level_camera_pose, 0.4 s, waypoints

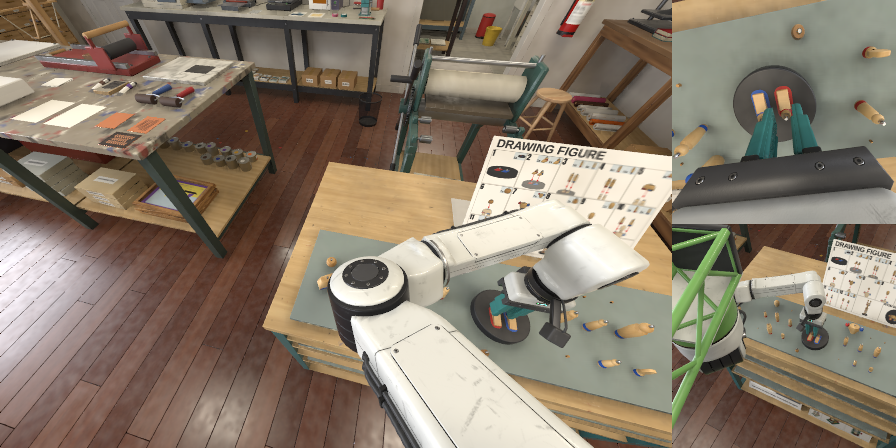R 369 515 165, 0 100 0, -98 0 21, 22. Base. Camera 1422, 0 79 62, 100 0 0
R592629291500600500402500521022 B500500500

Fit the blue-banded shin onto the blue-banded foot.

R624618289500600500411500545022
